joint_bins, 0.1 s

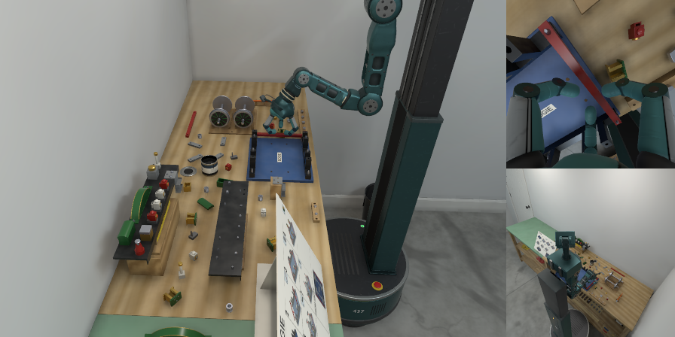R joints 2 -8 124 12 -79 150, 385 -7 52, 3 -13 -99, -89 -45 3, 37, tips 0 -27 136, 23 14 136, -23 13 136. Torso joints 769. Base. Camera 434 1378 854, 3 -81 -58, -100 -5 1

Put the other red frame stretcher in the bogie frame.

128 128 129 128 127 128 65 128 128 128 128 128 128 128 128 128 128 128 128 128
